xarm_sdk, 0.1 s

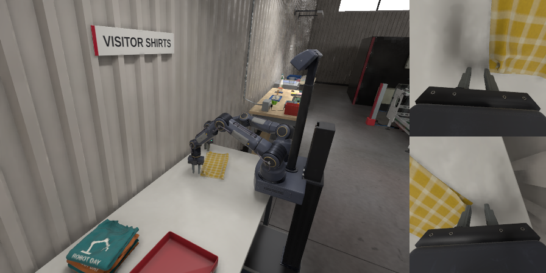R 686 -247 29, 3 0 -100, 90 -44 2, 30. L 584 125 28, -5 -1 -100, -96 -27 5, 30. Base. Camera -64 1339 889, 40 -83 -39, -89 -45 4
right.set_servo_cartesian([686.1, -247.5, 28.6, 178.6, -0.7, 63.9])
right.set_gripper_position(232)
left.set_servo_cartesian([584.5, 125.3, 28.0, 177.3, 0.4, -74.4])
left.set_gripper_position(228)
base.move(0.0, 0.0, 0.0)

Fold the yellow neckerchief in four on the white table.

right.set_servo_cartesian([687.2, -250.2, 41.5, 178.2, -1.2, 63.9])
left.set_servo_cartesian([588.1, 127.9, 41.2, 178.4, 0.1, -74.4])
